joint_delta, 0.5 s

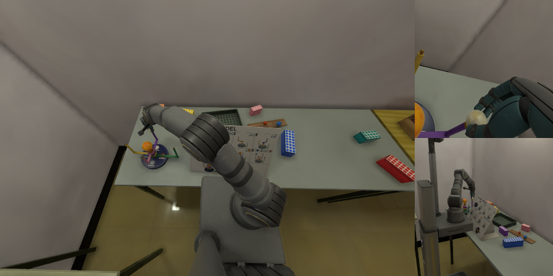R joints -60 42 -13 82 20 21 -10, 411 465 161, -3 2 -100, 67 74 -1, 20, tips 13 21 105, 19 53 106, 4 54 105. Torso joints 575. Base. Camera 7 161 752, 52 1 -86, 2 -100 0

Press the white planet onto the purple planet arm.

R503509505503502488497483t505540479i498471485m500487495
